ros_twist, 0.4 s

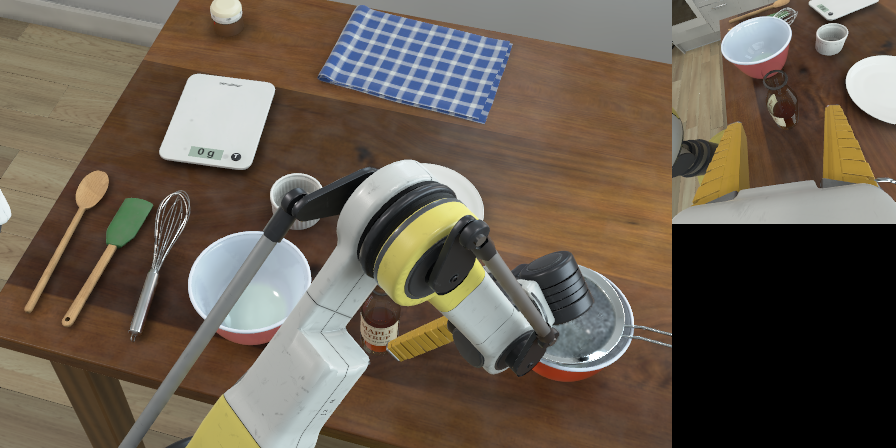R 246 -395 870, 57 41 -71, 59 -81 0, 111. Camera -349 39 2026, 54 -29 -79, -48 -88 -1

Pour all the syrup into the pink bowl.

twist: {linear: {x: 0.016, y: 0.011, z: -0.021}, angular: {x: 0.00, y: 0.00, z: 0.00}}
gripper: {position: 0.111}
